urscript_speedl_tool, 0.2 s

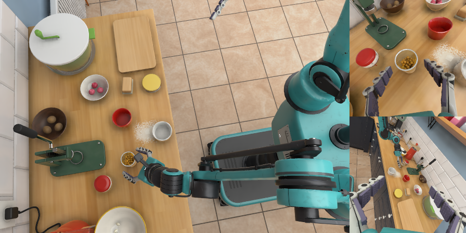R 62 652 553, -49 43 -76, -86 -40 32, 116. L -162 964 112, -60 74 31, 47 0 88, 89. Camera 1015, 0 96 29, 100 0 0

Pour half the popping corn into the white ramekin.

speedl(in_tool([0.000, 0.000, 0.000, 0.00, 0.00, 0.00]), a=5) # right
rq_move(0) # right
speedl(in_tool([0.000, -0.002, 0.060, 0.00, 0.00, 0.00]), a=5) # left
rq_move(59) # left
